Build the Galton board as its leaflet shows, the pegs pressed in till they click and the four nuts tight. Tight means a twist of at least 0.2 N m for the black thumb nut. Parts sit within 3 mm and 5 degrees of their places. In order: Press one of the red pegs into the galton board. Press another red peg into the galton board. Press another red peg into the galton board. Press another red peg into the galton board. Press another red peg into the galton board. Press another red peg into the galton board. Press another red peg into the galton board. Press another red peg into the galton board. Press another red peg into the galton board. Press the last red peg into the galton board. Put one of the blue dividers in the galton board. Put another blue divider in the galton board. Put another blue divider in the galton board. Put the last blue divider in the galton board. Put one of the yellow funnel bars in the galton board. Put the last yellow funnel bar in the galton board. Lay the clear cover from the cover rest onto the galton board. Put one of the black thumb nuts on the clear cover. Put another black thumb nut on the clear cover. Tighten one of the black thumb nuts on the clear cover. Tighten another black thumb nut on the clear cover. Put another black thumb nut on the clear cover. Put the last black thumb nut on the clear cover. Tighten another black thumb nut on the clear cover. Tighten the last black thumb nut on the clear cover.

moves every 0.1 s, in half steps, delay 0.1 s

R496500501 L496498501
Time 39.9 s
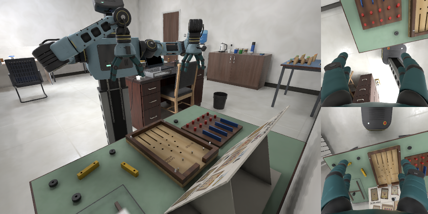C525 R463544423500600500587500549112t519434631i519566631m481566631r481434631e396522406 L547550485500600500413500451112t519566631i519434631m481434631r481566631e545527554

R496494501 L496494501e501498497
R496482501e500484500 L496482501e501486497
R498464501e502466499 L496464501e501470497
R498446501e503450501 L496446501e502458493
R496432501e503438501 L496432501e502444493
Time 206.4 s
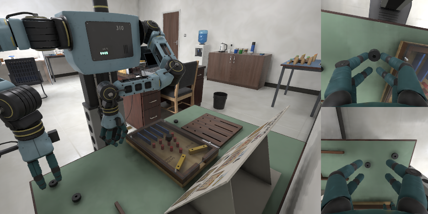C525 R423596334499600501430499572050t519467631i519533631m481533631r481467631e359506342 L455603388500600499563501578021t518518631i519481631m481489628r481510628e521542433

R575584533499492498500 L648484564t500490497i500516494m500506498r500495498
R543584522e580528464 L653494566m500505498r500496498
R518574512499496498500 L653496566
R504556505 L652498569
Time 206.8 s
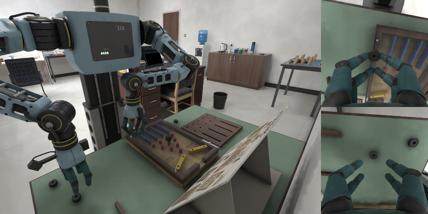C525 R435609338499600501428499569050t519467631i519533631m481533631r481467631e374510334 L478600397499600499563501578021t518518631i519481631m481493627r481507627e538538450

R501534502 L649496566e575446623
L644498564e560444618
L628498557
L609498547t500492497i500514495m500501500r500499500
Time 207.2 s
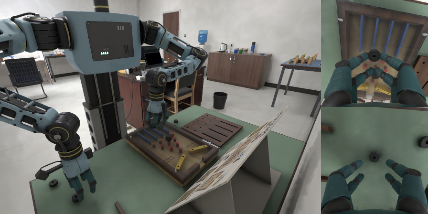C525 R435615339499600500427499569050t519467631i519533631m481533631r481467631e376512334 L501599407499600499563501578021t518518631i519481631m481493627r481507627e549530469

L584498538t500495498i500509497m500496501r500504501
L560498528t500497499i500507498m500494502r500506502
L537498518
Lt500496499r500503501
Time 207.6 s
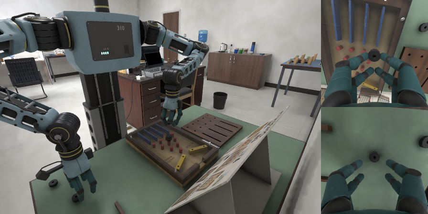C525 R436615339500600500427500569050t519467631i519533631m481533631r481467631e376512334 L514599413499600499563501578022t518519631i519481631m481490628r481510628e551526478

hold
hold
hold
R495512498499498498500t500506500i500494500m500494500r500506500 L510500494500494500500
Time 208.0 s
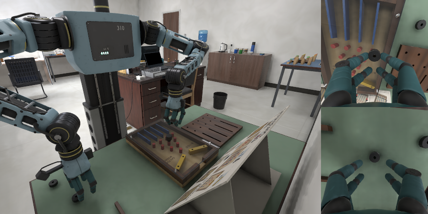C525 R436615339500600500427500569050t519467631i519533631m481533631r481467631e376512334 L516599413500600499563501578022t518519631i519481631m481487629r481512629e551525479

R491524495t500512500i500488500m500488500r500512500 L521500487500486500500
R491530495t500512500i500488500m500488500r500512500 L526500483500468500500
R495528498t500512500i500488500m500488500r500512500 L524500484500446500500
R498520501498500501500t500501500i500497499m500497499r500504499 L523500482500420500500
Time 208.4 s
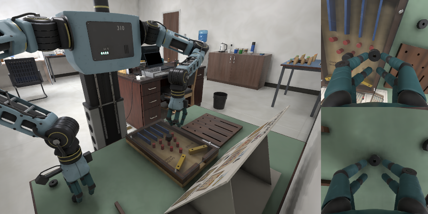C525 R435619338500600500427500568026t519480631i519521631m481522631r481478631e377513334 L519599411500600500551500586022t518519631i519481631m481487629r481512629e551526478

Rt500505499i500491498m500491498r500509498 L527500481500400500500t500494498i500509497m500502499r500499499
Rt500508497i500486495m500487495r500513495 L531500479500384500500t500493498i500510497m500503499r500497499e497508493
Rt500511496i500484494m500485494r500515494 L532500479499376498500t500492497i500512496m500505498r500495498
Rt500511496i500484494m500488495r500512495 L532500479499372498500t500491497i500514495m500505498r500495498
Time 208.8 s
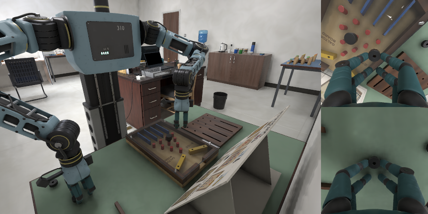C525 R435620338500600499427500568020t519481630i519518630m481510628r481490628e378514333 L524599408500600500495500600021t518518630i519481631m481490628r481510628e550527477

Rm500493498r500507498 L532500477499370498500t500490497i500516494m500506498r500494498
Rt500510497 L532500479500370500500
L534500478500368500500
L534500478499368498500
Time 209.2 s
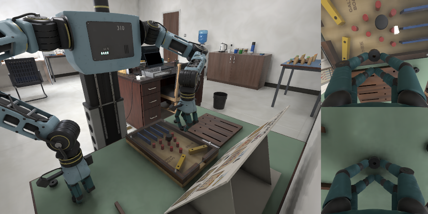C525 R435620338500600499427500568020t519482630i519518630m481507627r481494627e378514333 L529600404500600501431499572021t518518630i519481631m481493627r481506627e549530476

R498496501 L534500478499368498500e493514488
R498478501500498500500 L533500476499370498500e494512485
R499454503500496500500 L534498478499370498500e494510485
R501418504500490500500 L533500476499370498500
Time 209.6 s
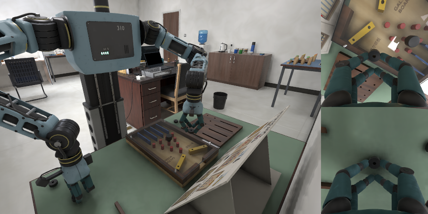C525 R435618338500600499426500567020t519482630i519518630m481507627r481494627e376513334 L535600400500600501400500509021t518518630i519481631m481493627r481506627e548532474

R510396504500484500500 L532500479499370498500
R549400515500478500500 L532500479497372499500
R595420529500474500500 L531500479497378499500
R637450540501472502500e623496462 L528500483499392498500
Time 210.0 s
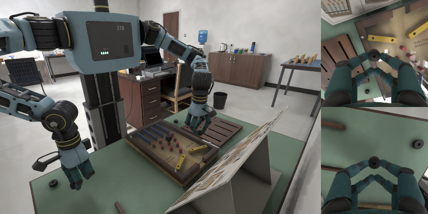C525 R440603339501600499420501560020t519482630i519518630m481507627r481494627e375509334 L540600396500600500418500442021t518518630i519481631m481493627r481506627e546535472

R661474548501470502500e660502464 L526502483500408500500
R671490551500470500500 L523504487500434500500
R672496554500470500500 L517506489500458500500
R673496556499472498500 L509506494499478498500
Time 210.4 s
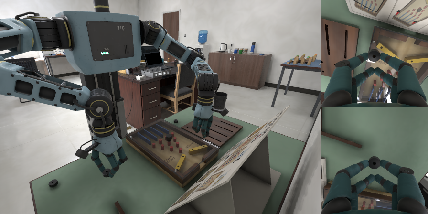C525 R466600346499600499411500546020t519482630i519518630m481507627r481494627e401510329 L544600393499600500449500414021t518518630i519481631m481493627r481506627e545537469

R671496557499472498500 L504502499t500492498i500514495m500501500r500499500
R670496555501472497500e657522548 Lt500496498i499509497m500496501r500504501
R664498551501472497500e649522561 Lt500497499i499507498m500494502r500506502
R648498547501474497500e632520568
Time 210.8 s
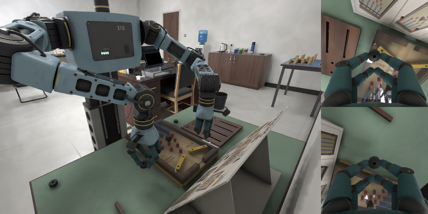C525 R493600354499600500405499531020t519482630i519518630m481507627r481494627e427513335 L544601393500600500453500412021t518519630i519481631m481490628r481509628e545537469

R626498540499478496500
R594500531499484496500
R566502521
R539502510
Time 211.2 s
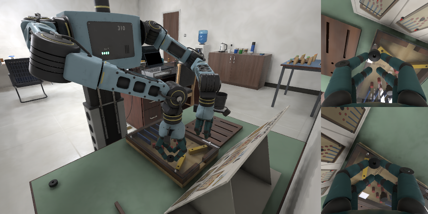C525 R511600360499600500402499521020t519482630i519518630m481507627r481494627e442516345 L545601393500600500453500412022t518519631i519481631m481487629r481512629e545537469

hold
hold
hold
hold
hold
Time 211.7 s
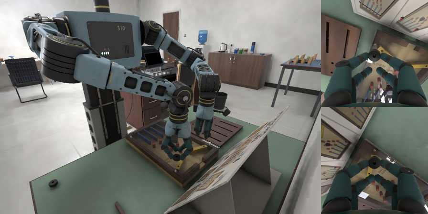C525 R514600360500600499402500521020t519482630i519518630m481507627r481494627e444517347 L545601393500600500453500412022t518519631i519481631m481487629r481512629e545537469

hold
hold
R495500498 L496498500
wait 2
R496498500
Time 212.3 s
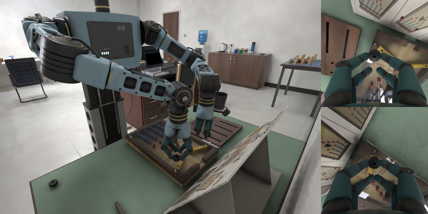C525 R513600360500600499402500521020t519482630i519518630m481507627r481494627e443517347 L544601393500600500453500412022t518519631i519481631m481487629r481512629e545538469

L497498499
Le502494495
hold
R497500499 L500500500
R495512487 L509512494
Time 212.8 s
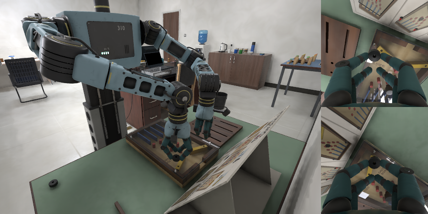C525 R513600360500600499402500521020t519482630i519518630m481507627r481494627e443517346 L544601392500600500453500412022t518519631i519481631m481487629r481512629e545537469

R492524475 L517522489
R492530475 L517528489
R493528483 L510528492500500500500t500495499i499508498m500501500r500499500
R495522493 L504522499t500494498i499509497m500503499r500497499
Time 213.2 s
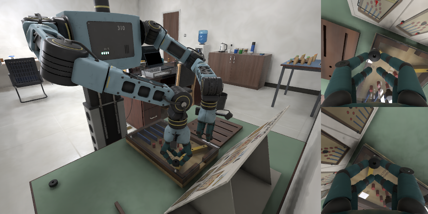C525 R513604356500600500402500521020t519482630i519518630m481507627r481494627e443519347 L547605391500600500453500412022t518519631i519481631m481487629r481512629e544538466

R498516501 L498516501t500495499i499507498m500500499r500499500
R498512501 L497512503i499507498m500499500r500501500
R498512501 L496512501i499507498
R496510501 L498510501i499507498
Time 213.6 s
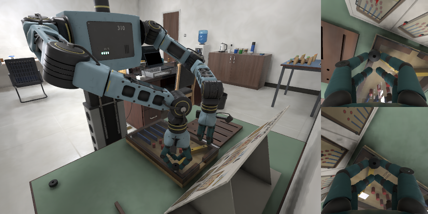C525 R513607356500600499402500521020t519482630i519518630m481507627r481494627e443521348 L547607391500600500453500412022t518519631i519481631m481488629r481512629e544539466

R498508501500506500500 L498508501500508500500
R504504499500546500500 L503504507500546500500
R512500493500592500500e515504516 L508502514500592500500t500495498i499509497m500502499r500498499
R515500490499628498500e515506516 L515502516500628500500t500494498i499511497m500503499r500496499
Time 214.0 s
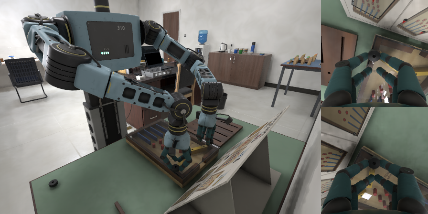C525 R513608356500600500408500539020t519482630i519518630m481507627r481494627e444522349 L548608391500600500437500422021t518518631i519481631m481487629r481512629e544538467

R516500485499644498500e515506516 L519502514500646500500t500493498i499513496m500505499r500495499
R513500480499650498500e512506515 L522502511500652500500t500492497i499514495m500506498r500495498
R508500477499652498500e509506512 L524502506500656500500t500491497i499516495m500506498r500495498
R503500475499652498500e507506508 L523502499501656502500t500490497i499516494m500505498r500495498
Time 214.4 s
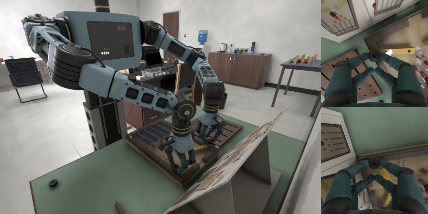C525 R516608353500600499464501593020t519482630i519518630m481507627r481494627e446522351 L551608393500600500400500491020t518518630i519481631m481493627r481507627e546535468

R499500475499652498500e501506504 L524502495501656502500i499516494
R492500475501654497500e494504496 L521500487501656502500i499516494
R488500475501654497500e491504493 L519500484500656500500i499516494
R483498479501654497500e489502487 L513502480500656500500i499516495
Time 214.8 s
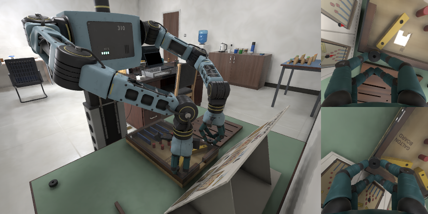C525 R516608349500600499545500589020t519482630i519518630m481507627r481494627e445523350 L555608392499600500427500568020t518518630i519482631m481493627r481506627e547532465

R477498481500652500500e486502486 L510500477500656500500i499516495
R475500486500652500500e483500485 L503500475500656500500i499516495
R472500490500652500500 L498500473500656500500i499516495
R471500497499654498500 L492500473499656498500i499516494
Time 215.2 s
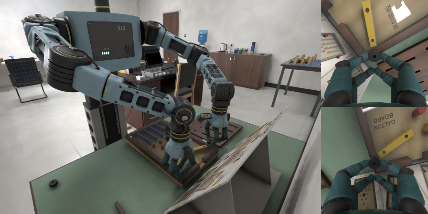C525 R513608347500600500596500526020t519482630i519518630m481507627r481494627e442522348 L557608388499600500503500600020t518518630i519482631m481493627r481506627e547530461

R470500501499654498500 L488502475499656498500i499516494
R472500507499654498500e479502485 L482502477500656500500i499515494e495490472
R474500510502652499500e482500488 L477502481500656500500i498515495e496490474
R476500516502652499500e486500491 L475500486500654500500i498515495e498490479
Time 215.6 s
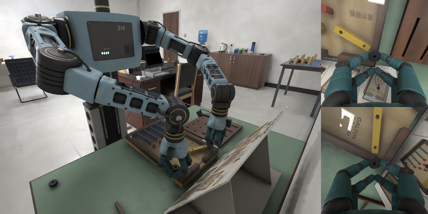C525 R509608348500600499584499446020t519482630i519518630m481507627r481494627e438523345 L555608385500600500576500564020t518518631i519482631m481493627r481506627e547528457

R480500519502654499500e488504492 L472500490498654501500i498515495e499492486
R485500523500654500500e492508497 L471500497498656501500i498515495e501492491
R491500525500654500500e496510501 L470500501498656501500i498515494e502492495
R495500526500652500500e500512506 L471502507500656500500i498515494e504492499
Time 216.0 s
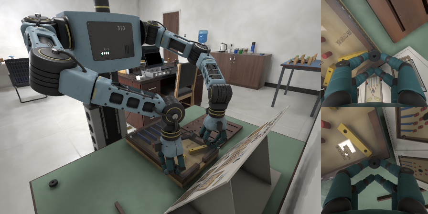C525 R507608351500600500516500401020t519482630i519518630m481507627r481494627e436523344 L551608383500600500599500486020t518518631i519482631m481493627r481506627e547527455

R501500525499654498500e504512509 L473502513500656500500i498515494e505490502
R505500524499654498500e509512512 L477502518500656500500i498515494
R509500522499646498500e511512513 L480500519500648500500i498515495
R508500514500606500500 L487500516500608500500i498515495
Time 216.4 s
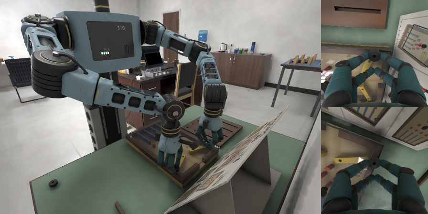C525 R508608355500600499438500421020t519482630i519518630m481507627r481494627e437525345 L548608386500600500556500417020t518518630i519482631m481493627r481506627e548525457

R504500509500562500500 Li498515495
L495500504500528500500i498516494
Li498516494
Li498516494
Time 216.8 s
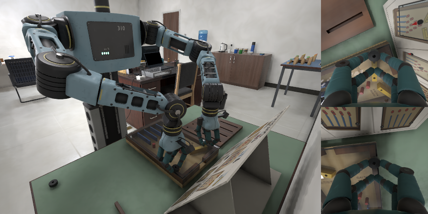C525 R509608356500600499419499441020t519482630i519518630m481507627r481494627e438526346 L547608387500600500532500405020t518518630i519481631m481493627r481506627e549524457

Li498516494
Rt500507498i500488496m500498499r500502499 Lt500493497i499512496m500502499r500498499
R496498501502496499500t500502500i500496499m500499500r500501500 L497502499500496500500t500498499i500504499m500501500r500499500
R496498500500484500500t500499500i500501500m500501500r500499500 L497502499500486500500t500501500i500499500m500499500r500501500
R491500495500444500500t500497500i500503500m500503500r500497500 L502500493500446500500t500503500i500497500m500497500r500503500
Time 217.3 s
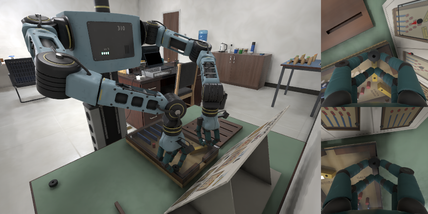C525 R509608356500600499420500439022t519481631i519519631m481507627r481493627e438526345 L547609387500600500533500406022t518518630i519480631m481493627r481507627e549524457

R487500488500400500500t500495500i500505500m500505500r500495500 L506500487500402500500t500505500i500495500m500495500r500505500
R486498480500366500500t500491500i500509500m500514502r500485502e496490491 L513498484500368500500t500510501i500491500m500486503r500515503
R489498477501348502500t500494500i500506500m500515503r500484503e497486493 L517498484500352500500t500507501i500494500m500485503r500516503
R492498475501342502500t500497500m500514503r500486503e500486496 L520498490500346500500i500497500m500486503r500514503
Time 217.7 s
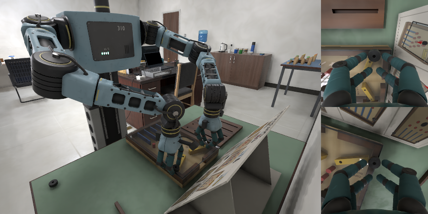C525 R507608353500600499470499405037t519473631i519526631m481517629r481482629e436524344 L549609384500600500581500441037t518527631i519473631m481482629r481518629e547526456

R499498475501340502500m500509502e504490500 L524498495500344500500r500509502
R503498475500340500500r500495501e510492503 L526498500499344498500m500495501
R508498477500340500500m500503501 L526498505499344498500
R513498480500340500500 L522500511500344500500
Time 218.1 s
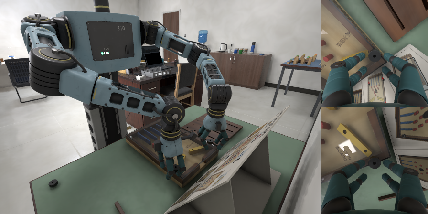C525 R507608349500600500554500416037t519473631i519527631m481526631r481474631e437523344 L553609384500600500598500522039t518527631i519473631m481474631r481526631e547528456

R517498484500340500500 L519498516500342500500r500501500e502506510
R522498489500340500500 L516498519500342500500m500499500e503504514
R524498495500340500500 L511498523502342499500
R524498501498340501500 L506498526502344499500
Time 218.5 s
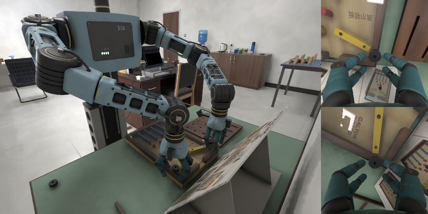C525 R511608347500600500599500487037t519473631i519527631m481527631r481473631e440523346 L556609386500600500547500588039t518527631i519473631m481473631r481527631e547529458

R522498506498340501500e531498524 L500498528502344499500
R520498513500340500500 L496498527500344500500
R519496516500340500500 L491498527500344500500
R514498520500340500500 L485498523500344500500e501512523
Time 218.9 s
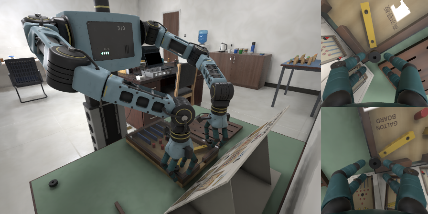C525 R515608348500600500573500568037t519473631i519527631m481527631r481473631e444523349 L556608390500600500464500593039t518527631i519473631m481473631r481527631e547531463

R509498522500340500500 L480500521502342499500e497512520
R503498525500340500500 L475498514502342499500e497512514
R499498524500340500500 L474498510502342499500
R493498526500340500500e503494501 L474498504500344500500
